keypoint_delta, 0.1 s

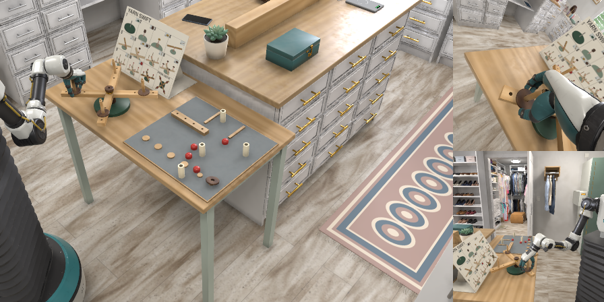R -637 1202 1650, 0 100 0, 19 0 98, 46, tips 14 15 125, 24 76 126, 6 75 125, -10 43 56, -22 42 51. Base. Camera 2088, 1 69 73, 100 -2 0

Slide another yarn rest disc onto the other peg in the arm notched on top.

R500499500499500495501499504t500497500i500503500m500503500r500500500l501499500 B500500500
